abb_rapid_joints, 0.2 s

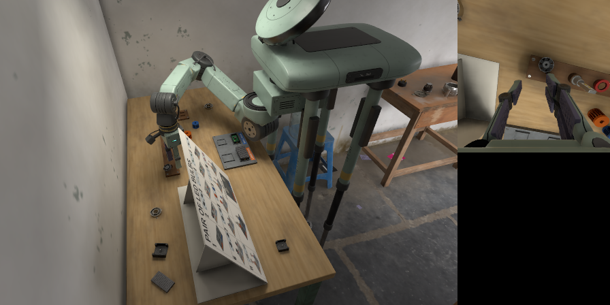R joints 64 111 -70 127 -61 93 53, 570 37 944, 0 0 -100, 25 -97 0, 45. Torso joints 598. Base. Camera 547 857 1657, -16 -74 -65, -97 24 -3
MoveAbsJ [63.7,111.1,-69.7,126.5,-61.1,92.6,52.7], vmax, fine, tool0;
g_MoveTo 44.7;
Set_torso [598.0];
Set_base [0.0,0.0,0.0];

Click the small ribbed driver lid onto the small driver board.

MoveAbsJ [63.9,111.1,-69.5,126.7,-61.0,92.6,52.8], vmax, fine, tool0;
Set_base [27.2,-4.6,0.9];
